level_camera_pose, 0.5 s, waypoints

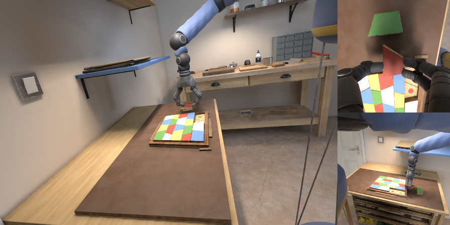R 67 319 990, 0 100 1, 95 1 -30, 43, tips 0 -35 159, 15 30 160, -15 30 160. Base. Camera 388, -5 32 94, 99 16 0
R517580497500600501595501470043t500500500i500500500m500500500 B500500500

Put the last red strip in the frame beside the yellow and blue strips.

R523580468500600500597500478028t500505498i500495498m500497499
